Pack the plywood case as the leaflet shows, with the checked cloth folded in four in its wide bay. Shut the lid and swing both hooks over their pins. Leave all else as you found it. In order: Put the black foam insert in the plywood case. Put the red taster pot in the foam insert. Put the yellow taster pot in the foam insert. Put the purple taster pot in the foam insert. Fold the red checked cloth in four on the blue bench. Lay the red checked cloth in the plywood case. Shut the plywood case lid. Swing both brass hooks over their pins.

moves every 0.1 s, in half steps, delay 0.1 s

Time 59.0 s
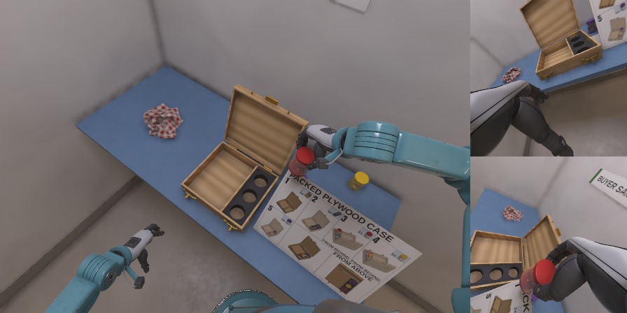C557 R554628337493600498478501598050t515516624i521580625m504581625e636595301 L446702291516598494480497402096t515512623i521394624m504394625e412631206

R431586484500502500500
R434592485
R432590488502502499500
R432590488502502499500
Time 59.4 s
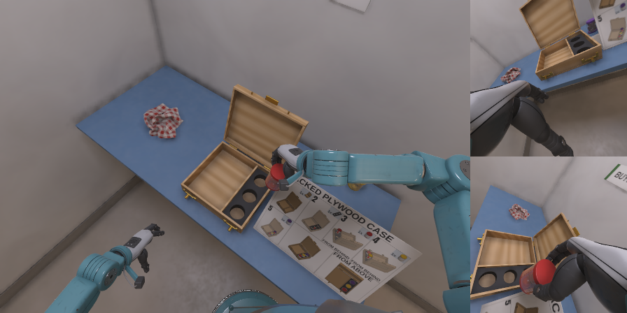C557 R539646333494600498479501598050t515516624i521580625m504581625e623602307 L446702291516598494480497402096t515512623i521394624m504394625e412631206

R434590487500502500500e432546510
R436592487500502500500e433542506
R441594489501506498500
R446598492500510494500
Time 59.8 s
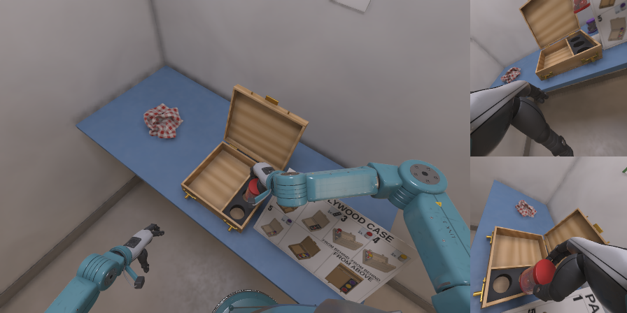C557 R526665331495600498482501598050t515516624i521580625m504581625e608612309 L446702291516598494480497402096t515512623i521394624m504394625e412631206

R453602494500512492500
R458604497502514493500
R472580497503510495500e448540483
R487544499
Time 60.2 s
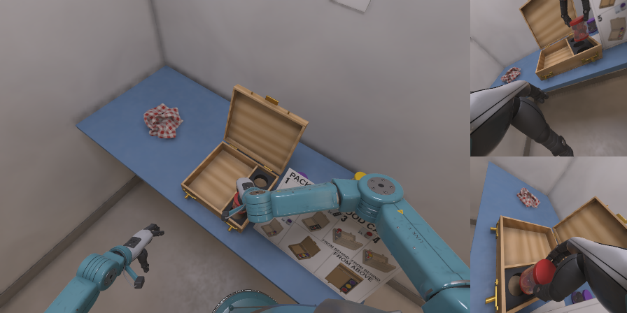C557 R516687329500600499490501600050t515516624i521580625m504581625e593624306 L446702291516598494480497402096t515512623i521394624m504394625e412631206

R499516502500502500500
hold
hold
R500524500
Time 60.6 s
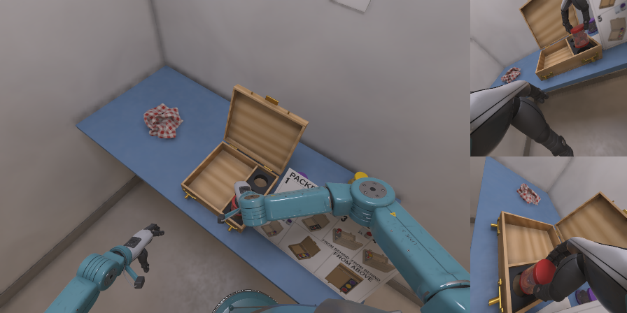C557 R515690330501600499492501600050t515516624i521580625m504581625e589627305 L446702291516598494480497402096t515512623i521394624m504394625e412631206

R500548500502500499500
R499556498
R499548498
R502544499
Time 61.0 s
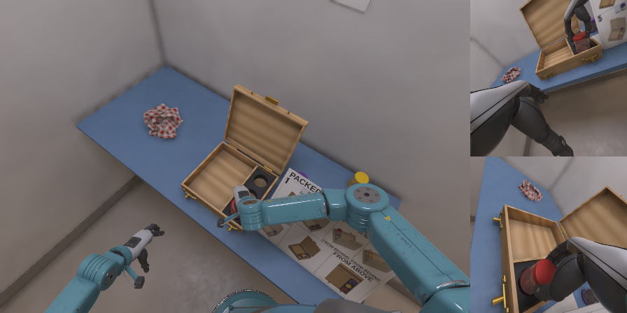C557 R515699329501600499492501600050t515516624i521580625m504580625e588631303 L446702291516598494480497402096t515512623i521394624m504394625e412631206

R502540499e495512491
R500524500
hold
R500500500
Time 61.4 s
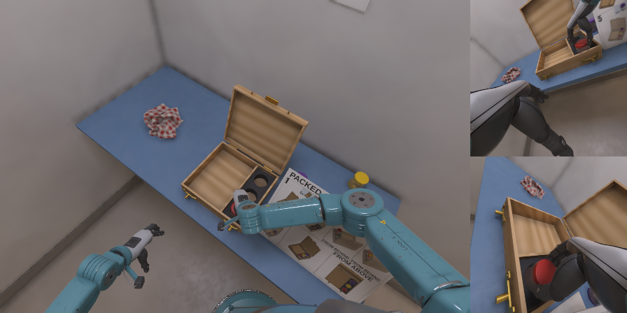C557 R515706329501600500492501600050t515516624i521580625m504580625e587634301 L446702291516598494480497402096t515512623i521394624m504394625e412631206

hold
Rt501515498i500490499m500494499
Rt500505500i500497500m500498500
Rt500499500i500501500m500501500
Rt500499500i500501500
Rt500499500i500502500m500502500
